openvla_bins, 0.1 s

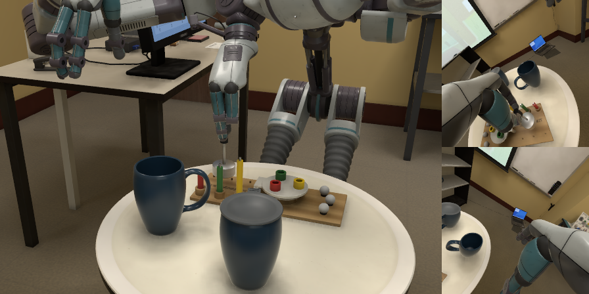R -220 -156 852, -1 92 40, -38 37 -85, 119, tips 21 -13 152, 30 130 154, 6 130 155. L 9 -36 939, 0 92 40, 11 -40 91, 1, tips 22 -42 152, 25 -73 154, 9 -55 80. Camera 474, 1 -92 -40

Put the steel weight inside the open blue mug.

128 128 128 128 128 128 255 128 128 128 128 128 128 128 128 128 127 113 119 128 129 128 0 128 128 128 128 128 128 128 128 128
